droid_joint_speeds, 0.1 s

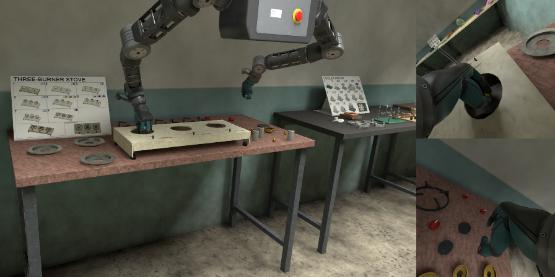R joints 7 64 -36 108 20 -57 71, 478 -397 176, -1 1 -100, 93 -38 -1, 16, tips 17 25 106, 17 69 107, 6 43 74, -10 41 66. L joints 54 24 -94 49 93 -88 -154, 443 245 54, 0 1 -100, 100 1 0, 6, tips 15 -35 124, 24 -55 125, 6 -58 124, -10 -43 56. Torso joints 586. Base. Camera -932 943 490, 76 -59 -27, -60 -80 6

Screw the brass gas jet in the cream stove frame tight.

[0.00, 0.00, 0.00, 0.00, 0.00, 0.00, 0.00, 0.84, 0.000, 0.000, 0.000, 0.000, 0.000, 0.000, 0.000, 0.000, 0.000, 0.000, 0.000, 0.000, 0.00, 0.00, 0.00, 0.00, 0.00, 0.00, 0.00, 0.90, 0.001, 0.029, 0.001, 0.003, -0.027, 0.001, 0.001, -0.028, 0.002, 0.000, 0.000, 0.000, 0.000, 0.000, 0.000, 0.00]
